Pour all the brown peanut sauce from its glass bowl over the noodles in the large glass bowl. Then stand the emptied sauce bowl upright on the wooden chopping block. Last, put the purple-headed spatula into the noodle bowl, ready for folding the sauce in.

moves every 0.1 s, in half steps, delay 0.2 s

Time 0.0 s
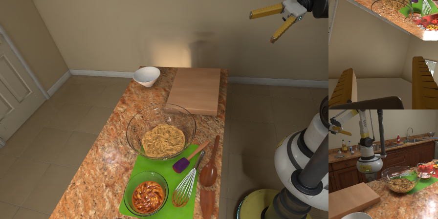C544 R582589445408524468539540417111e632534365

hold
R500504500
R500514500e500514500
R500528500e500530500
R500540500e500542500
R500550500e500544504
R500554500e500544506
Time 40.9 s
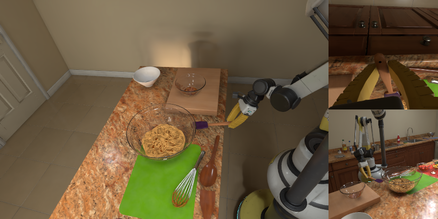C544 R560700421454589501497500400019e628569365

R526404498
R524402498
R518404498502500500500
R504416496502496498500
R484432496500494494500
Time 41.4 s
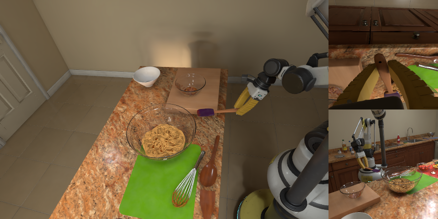C544 R567675421454589501497500400019e645573337

R462446494500490490500
R444460494502488488500
R424476492502486484500
R410488492502484482500
R400496492502482480500
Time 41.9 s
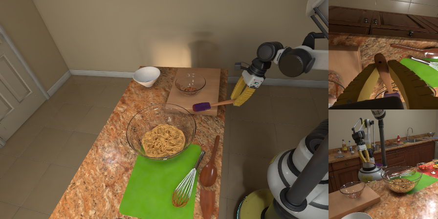C544 R559661419462593500505501400019e651575335

R398500490502482480500
R404504488502484478500
R414508490502486478500
R424516490504490474500
R436524492506492472500
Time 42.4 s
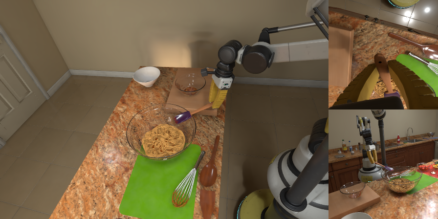C544 R533660417483598498520501402019e636569357

R448530492506494470500
R456536492506496468500
R470536494506500472500
R478532494506500474500
R486524496506500482500
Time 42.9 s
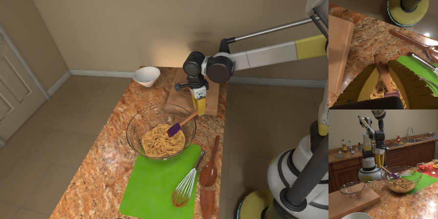C544 R519668415510599503526500403019e611571369

R490516498504500490500
R498506498500500496500
hold
hold
hold
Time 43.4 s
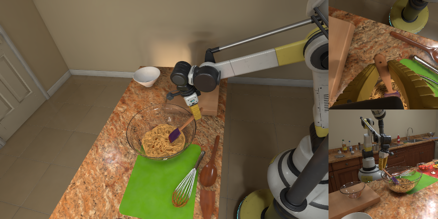C544 R516672414522597506526500403019e599575372

hold
R502500502500500498534
hold
hold
hold
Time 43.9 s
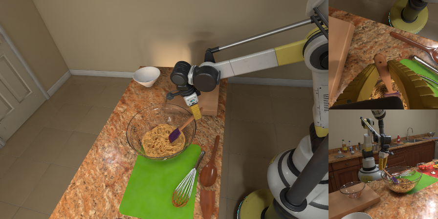C544 R516672414522597506526500403019e599575373

R500502500
hold
R500498500500500502505
R508484502500500506500
R516468504498500510514
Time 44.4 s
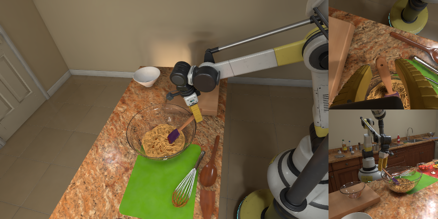C544 R516673414522597506526500403055e599575373

R526446506496500516500
R532430508494500520514
R538418510494500524500
R538420510494500524506
R530436508496500518500
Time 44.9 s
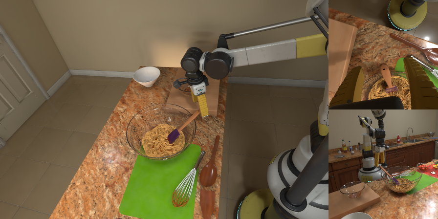C544 R522660415510600502525500403084e611571369

R520458504498500512500
R508480502498500506500
hold
hold
hold
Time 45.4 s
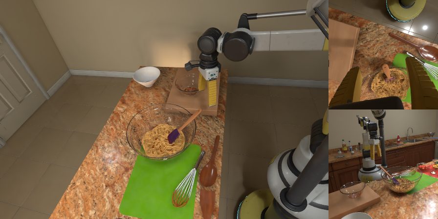C544 R528647417497600499525500403090e626569363

hold
hold
R500500500
hold
hold
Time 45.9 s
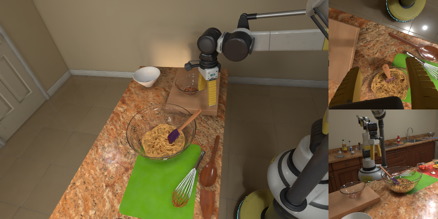C544 R527648417497600499525500403090e625569363

hold
hold
hold
hold
hold
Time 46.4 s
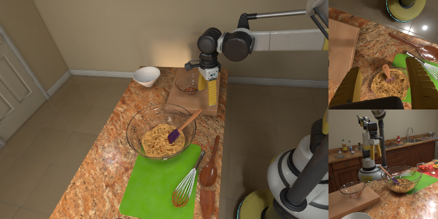C544 R527648417497600499525500403090e625569363

hold
hold
hold
hold
hold
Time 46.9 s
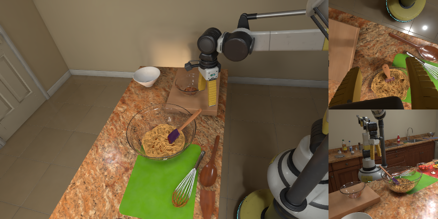C544 R527648417497600499525500403090e625569363

done
